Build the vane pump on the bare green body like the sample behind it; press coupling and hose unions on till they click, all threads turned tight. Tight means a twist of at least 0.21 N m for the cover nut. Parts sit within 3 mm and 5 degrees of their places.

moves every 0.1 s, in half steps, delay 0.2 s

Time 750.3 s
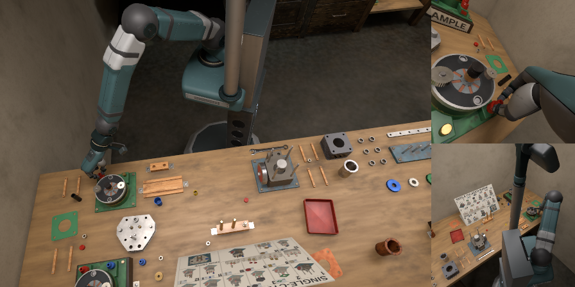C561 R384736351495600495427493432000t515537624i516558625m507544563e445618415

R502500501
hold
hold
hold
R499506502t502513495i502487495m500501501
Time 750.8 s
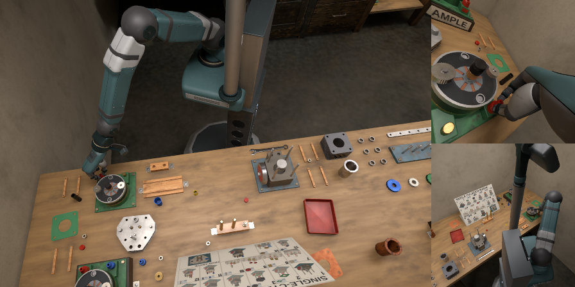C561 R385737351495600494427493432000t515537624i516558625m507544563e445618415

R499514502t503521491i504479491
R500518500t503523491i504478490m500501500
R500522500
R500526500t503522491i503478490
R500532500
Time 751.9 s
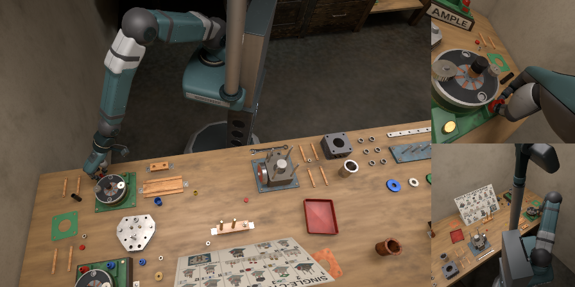C561 R385738351495600494427492432000t514538623i516557625m507545563e445619414

R500502500t501506498i501494498
Rt500499500i500501500
Rt500497500i499503500
Rt500496500i500505500
Ri500504500
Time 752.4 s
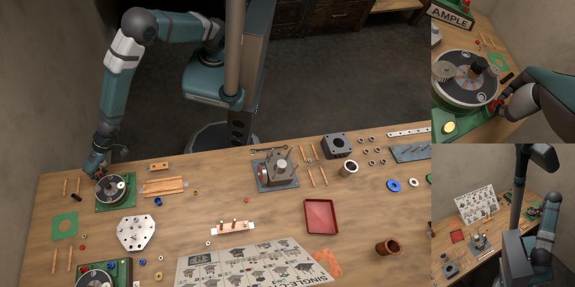C561 R385738351495600494427493432001t514536624i516559625m507545563e445618414

Rt500497500i500502500
hold
R500496500
R498470499
R499446493t501496500i500503500m500500502
R498440464500496500500t501495500i500504500m500499506
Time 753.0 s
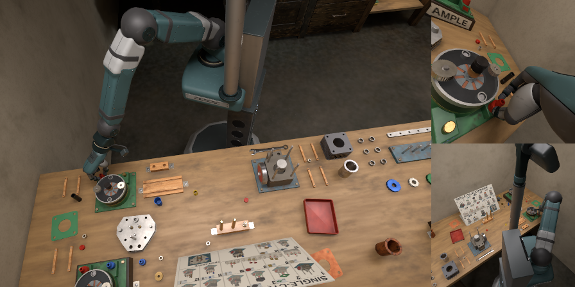C561 R385737351495600495427493432007t514532623i516563625m507545563e445617415

R496450430500492500500t501495501m500499504
R492464409499488502500m500499507
R493472401499488502500i499501501
R493472401499490502500t500499500m499500505
R493468401499490502500
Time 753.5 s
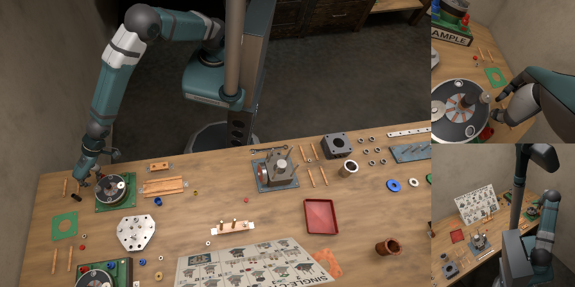C561 R383724335495600494432492427014t515526624i516567625m507544570e448619411

R495466404499490502500
R495466408497492501500m500500501
R496472424497494501500
R498478445497496501500
R500488471
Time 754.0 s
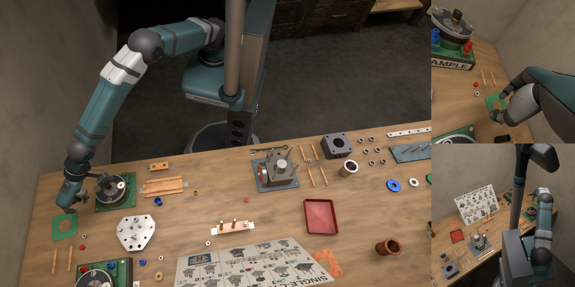C561 R381716310495600494438492422015t515526624i515568626m506544574e448632402

R500494491
hold
R500500500
hold
hold
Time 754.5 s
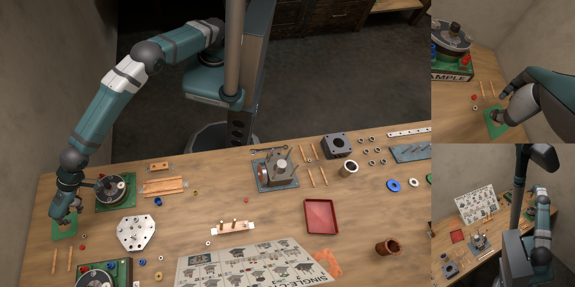C561 R381714305495600493439491421015t515526624i515568626m506544574e448635400

hold
R500500500
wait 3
B500500504
B500500517
B500500535
R503500497502498501500 B500500552
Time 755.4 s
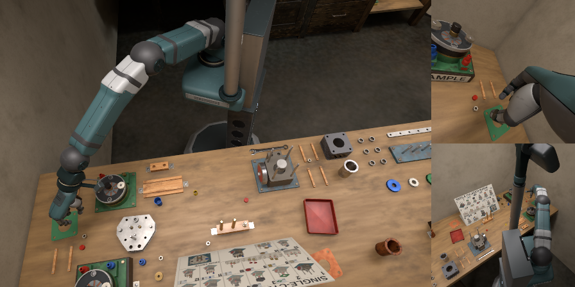C561 R383714302495600492441491420015t515526624i515568626m506544574e449635399

B500500561
B500500565
B500500561
B500500551
B500500536
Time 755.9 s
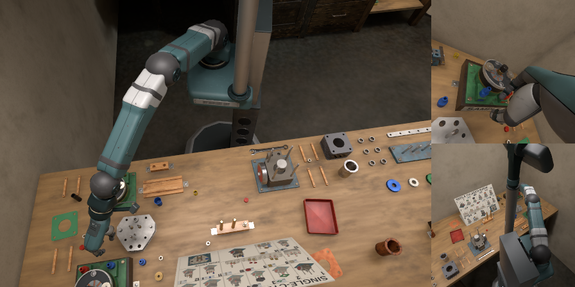C561 R417714280496600492458491410015t515526624i515568626m506544574e461636389

B500500519
R499500502
R497500503
hold
hold
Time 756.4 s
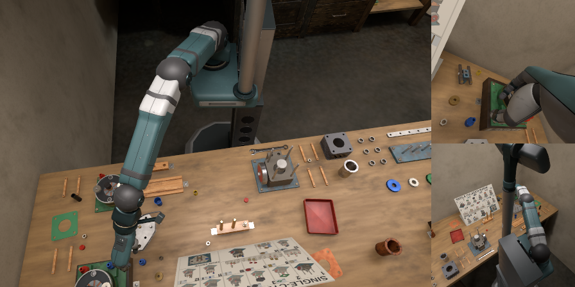C561 R433714273497600492467491406015t515526624i515568626m506544574e469636384

hold
R499526502
R497556501
R496580498
R498590499
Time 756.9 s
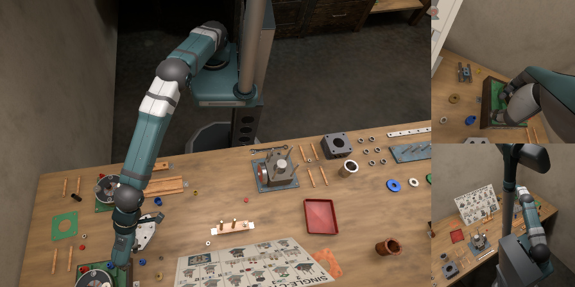C561 R433718273497600492466491406015t515526624i515568626m506544574e469636384

R499590502
R497580501498502499500
R497562501
R500544500
R500520500
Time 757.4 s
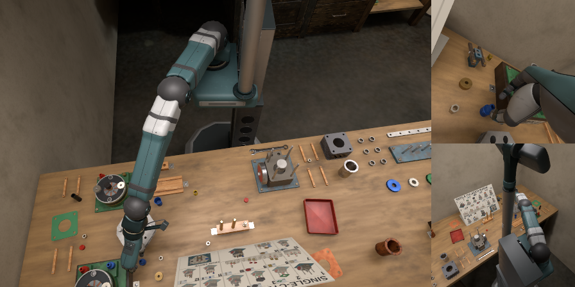C561 R432742273497600492465491407015t515526624i515568626m506544574e467653380

hold
hold
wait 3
R502498501
hold
hold
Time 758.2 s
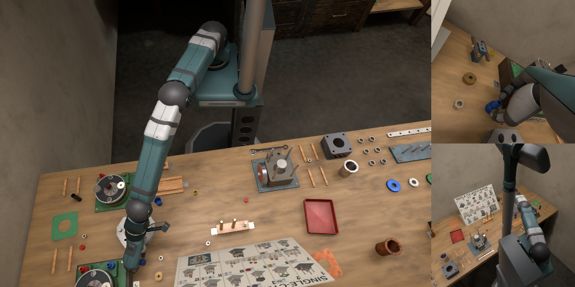C561 R432744273497600492466491407015t515526624i515568626m506544574e467655380

hold
Rt500504500i501493499
hold
Rt500504500i500493499
Rt500504500i500496500
Rt500504500i500496500
Rt500504500i501496500
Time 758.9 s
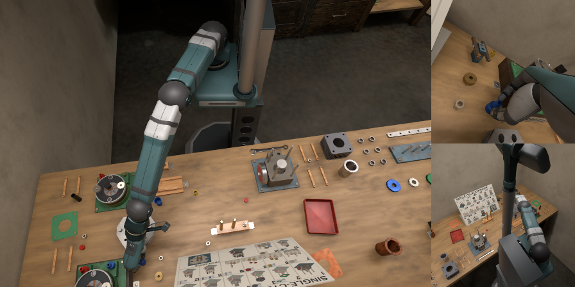C561 R432744273497600492466491407008t515529624i516561625m506544574e467655380

Rt500504500i501496500
Rt500504500i501496500
Rt500502499i500498499
Rt500506498i500494498m500500498
Rt501508497i501492497m500500497
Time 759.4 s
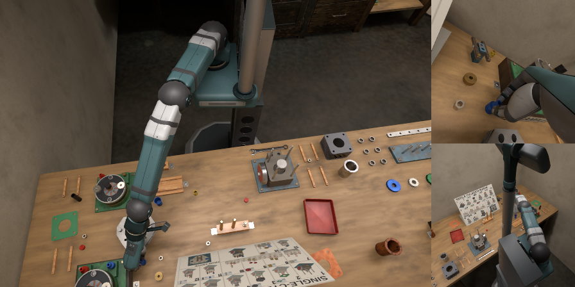C561 R432744273497600492466491407002t515534625i516557626m506544574e467655380

Rm500500497
R500484500t501508498m500500497
R500454500i501492497m500500497
R509430510500498500500m500500497
R522420525
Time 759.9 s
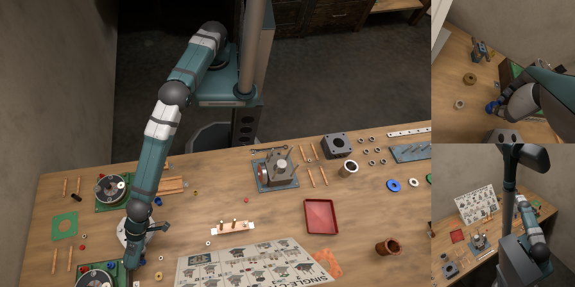C561 R432742273497600492466491407000t515535624i516556625m506544570e467652380

R542434545500496500500m500500497
R559466563500494500500
R570492575502494501500
R573500576503492499500i501493498m500500497
R575500577503492499500
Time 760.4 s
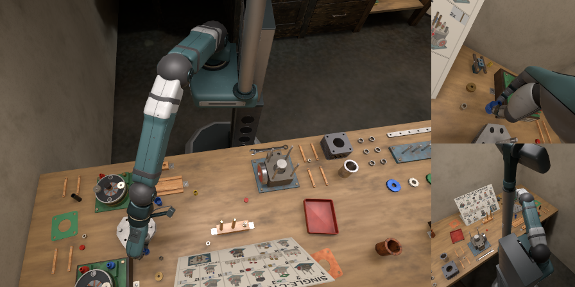C561 R442727284497600491469490405001t515534624i516556625m506544566e473626387

R575498577501492498500
R575496577500492500500m500501498
R575494577502490501500
R575490577503490499500
R576486575503490499500
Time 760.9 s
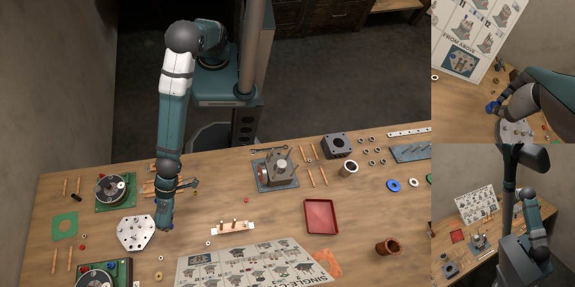C561 R461726304497599490476490403001t515535624i516556625m506545563e481610396

R576484575501488498500
R576482575500488500500
R574480574503488499500
R574478574503486499500
R574478574502486501500
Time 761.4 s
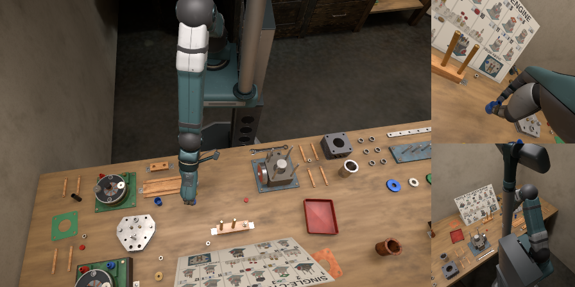C561 R481722325498600490486490401001t515535624i516556625m506545563e489597407

R574476574500484500500
R568480565501486498500
R554484550501488498500
R536490531503492499500
R518494514
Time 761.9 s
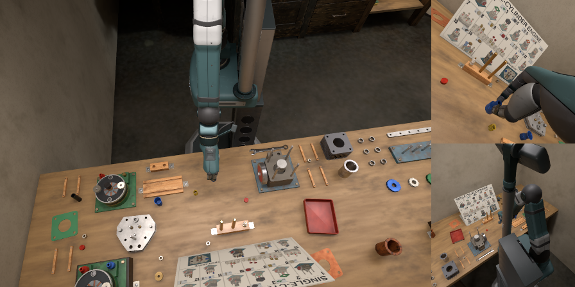C561 R498716344500600490499490400001t515535624i516556625m506545563e496589420

hold
R503500499
hold
hold
hold
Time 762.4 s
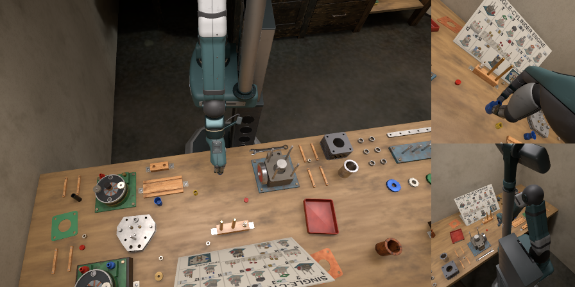C561 R501715347500600491501491400001t515535624i516556625m506545563e497588422

B506500498
B518500493
B531500487
B542499482
B551499478
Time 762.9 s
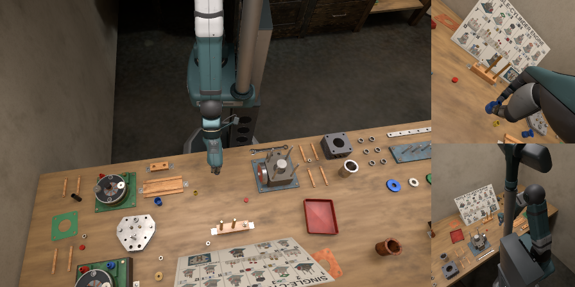C561 R496715347500600491500491400001t515535624i516556625m506545563e493588422

B558499476
R497500501 B563498474
B565498472
B565498474
B562498476
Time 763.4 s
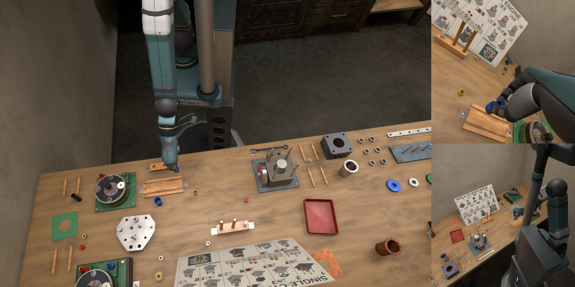C561 R451715351499600492490491401001t515535624i516556625m506545563e454588426

B557499477
B549499481
B540499483
B528499487
B515500494
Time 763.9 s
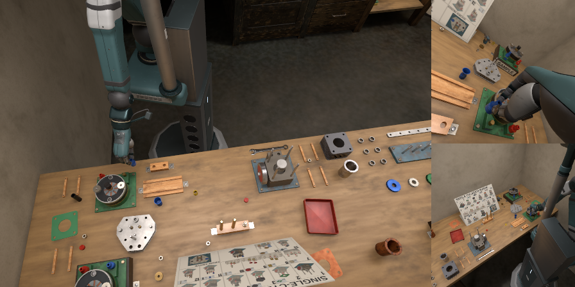C561 R413715358499600492482491402001t515535624i516556625m506545563e423588432

R504500500 B507500502
B511500513
B523500527
R496500500 B536501542
B547502556
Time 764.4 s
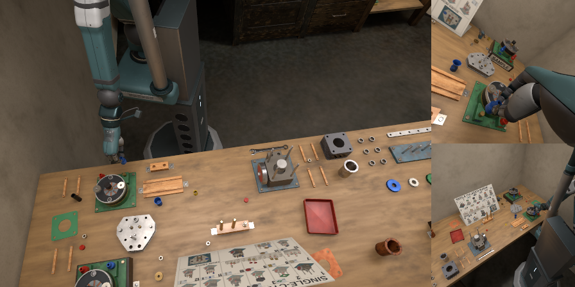C561 R409715358498600492483491402001t515535624i516556625m506545563e418588433

B555503565
R502500501 B561504571
B565504575
B565504574
B561504570
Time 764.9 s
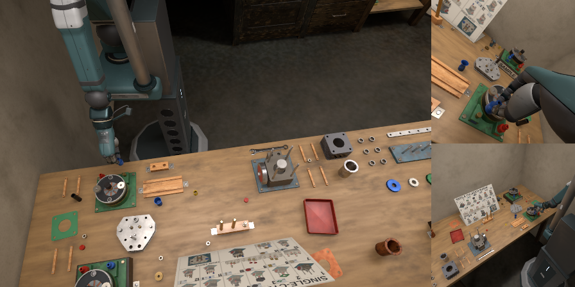C561 R406715357501600491506491401001t515535624i516556625m506545563e400588432

B554504564
B546503554
B536502540
R500500500 B523501525
B510501511
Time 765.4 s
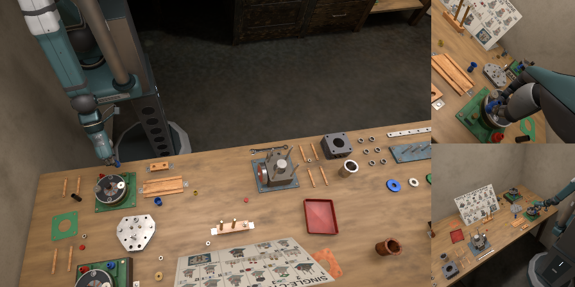C561 R404715355503600492529491405001t515535624i516556625m506545563e380588426

R502498501
hold
hold
hold
R500500500
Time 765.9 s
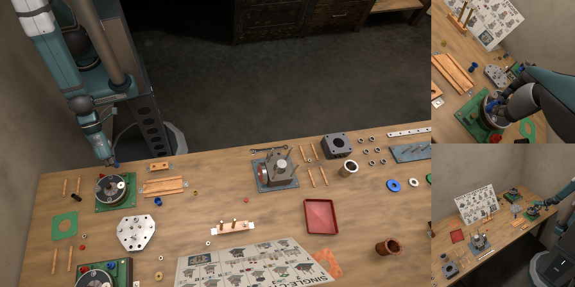C561 R403715354503600492532491406001t515535624i516556625m506545563e376588424

hold
hold
R503522497503502499500 B500500500
R507544494
R507550494503502499500
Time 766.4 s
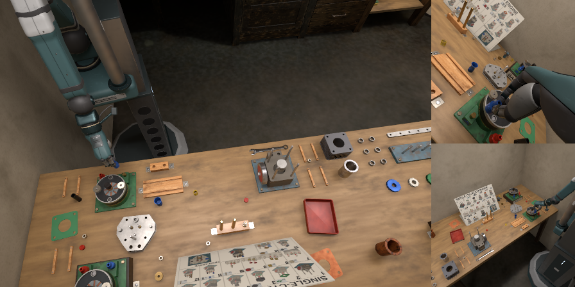C561 R404717354503600493531492405001t515535624i516556625m506545563e376589422

R503540497
R502522501
R502508501500500500500
hold
hold
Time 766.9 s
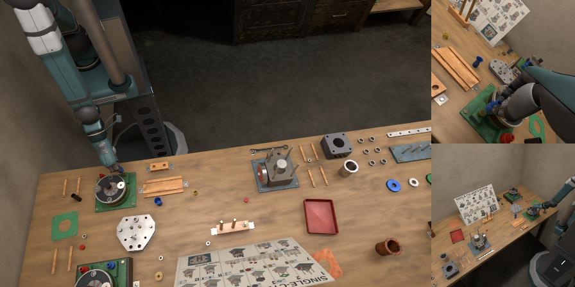C561 R405726353504600494531493405001t515535624i516556625m506545563e379594415

R499520502
R497540501
R498542499499498502500
R500532500
R499524502
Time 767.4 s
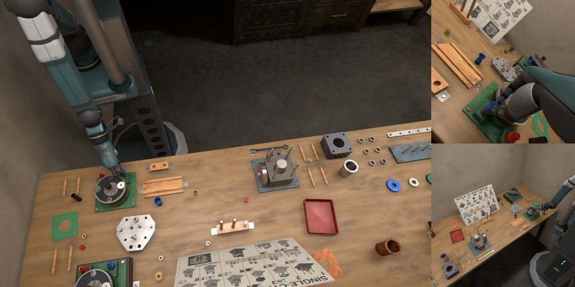C561 R404731353503600494531493405001t515535624i516556625m506545563e380596411

R499520502
R500512500
hold
hold
R500508500t501510497i502489496m500500501
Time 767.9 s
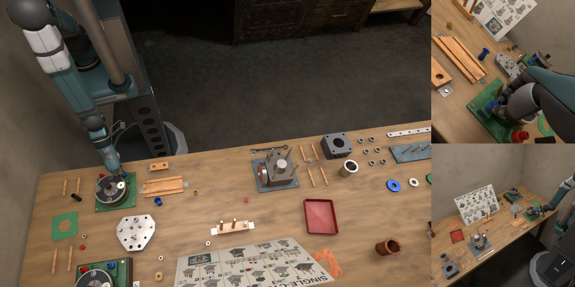C561 R404736353503600494532493405001t515535624i516556625m506545563e382601406

R500518500t502517494i503482492m500499501
R499524502t503523491i505477489
R499524502
R499522502m500500499
Rt503522491
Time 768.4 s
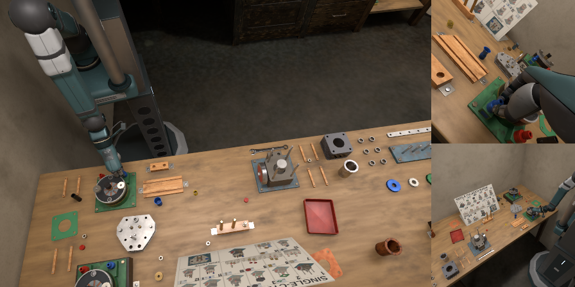C561 R405738354503600493532492405000t515536623i516556625m506544564e383603404

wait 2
R498512499
R498502499t502517494i503482493
Rt500506498i501494498
R499502502t500499500i500501500
Rt500497500i500503500
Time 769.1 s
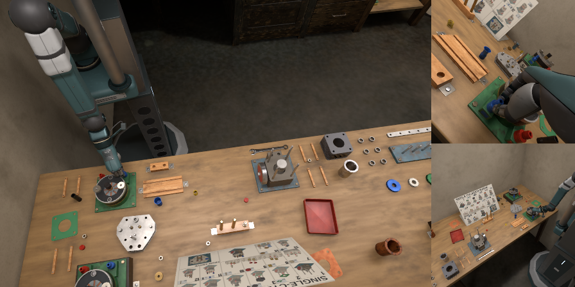C561 R405738353503600494532493405000t515536623i516556625m506545563e383602405

Rt500495500i500505500
Rt500493501i499508500m500499505
Rt500494501i498509500m500499504
Rt500497501i498509500m500499508
R500496496i498510500
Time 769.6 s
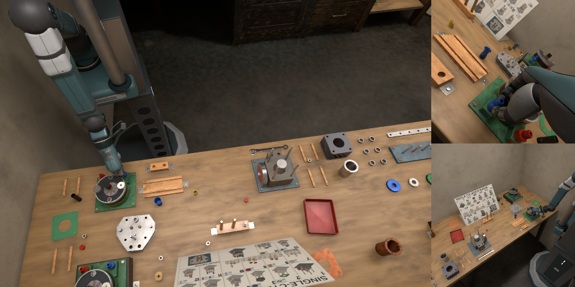C561 R404738354503600494532493405007t515530624i516560625m506544565e383602405

R499470493i498510501m500501504
R499440493i498510502m500500502
R497414497i498508502m500500502
R497404497t500495500i499507501m500500502
R486420483500506500500i500501500m500500502
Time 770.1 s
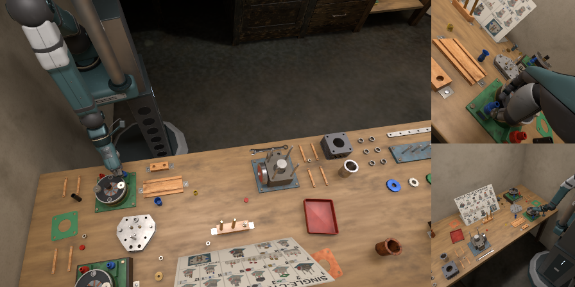C561 R405732354503600493532493405013t515528625i515568625m507544572e381598409

R471446466502510501500
R453480444505514502500i501498500
R439510431505516502500
R431530433505518502500
R434538442504516502500
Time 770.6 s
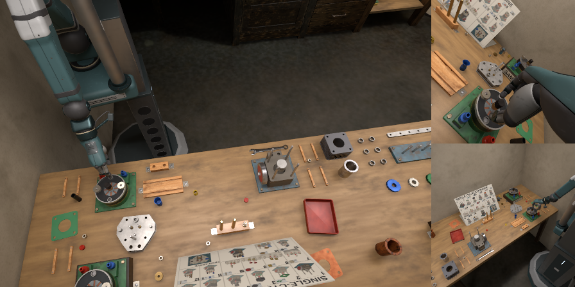C561 R399715347502600495526495403020t515523625i515572626m507543574e374589421

R456544465502510501500
R481546487
R495530498
hold
hold
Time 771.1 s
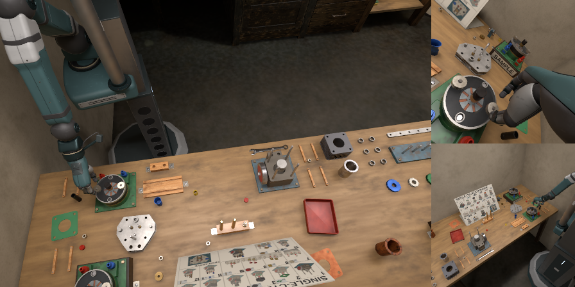C561 R387726335501600499515499401019t515523625i515571626m507543574e372598407

R499500502
hold
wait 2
R499502502
hold
hold
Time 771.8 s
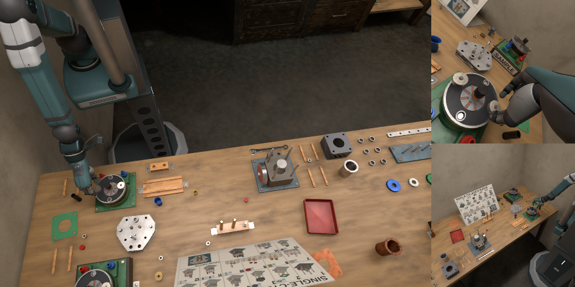C561 R386727335500600498515498401019t515523625i515571626m507543574e372598407

hold
R500508500
R500518500
R501520498
R501516498
R499512502
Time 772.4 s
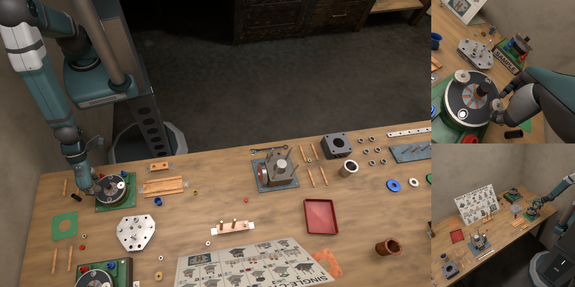C561 R386730335500600498515498401019t515523625i515571626m507543574e372600405

R499504502
hold
hold
R498500510
R496500520
R494500524
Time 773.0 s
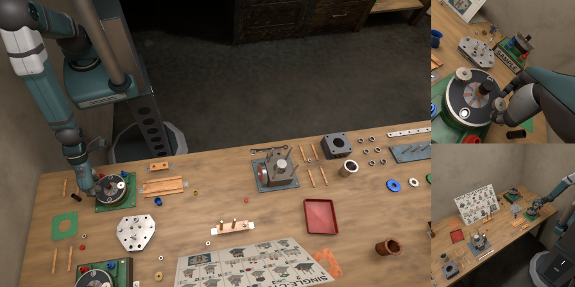C561 R386731335500600498515498401019t515523625i515571626m507543574e372601404

R493500525i500497499
R491502526
R488502527502502501500i500488498
R485502528i501482498
R481504529502504501500i501477498
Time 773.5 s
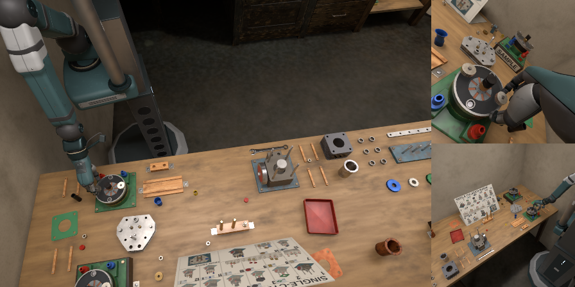C561 R385731339500600497515497401026t515523625i515583626m507543574e372599405

R478504525i502471497
R477504523502504501500i502465496
R486502518503504499500i505464495
Ri503481496
Ri499507502
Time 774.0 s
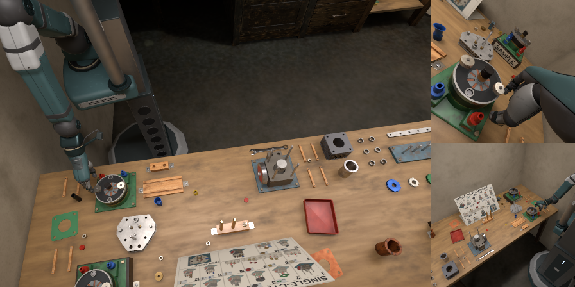C561 R380732343500600498512498401021t515523625i514574625m507543574e370598406

Ri498514504
R497494501t500496500i498518504
R500470500t500491500i499515502
R500444504i500510500
R498426525494500499500
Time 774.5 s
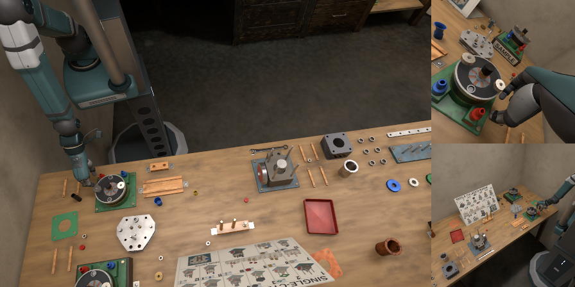C561 R380731344500600498511498401019t515522625i515569625m507543574e370598407

R493422545489500500500
R493436550489500500500
R496456540492500499500
R497478521
R499494508
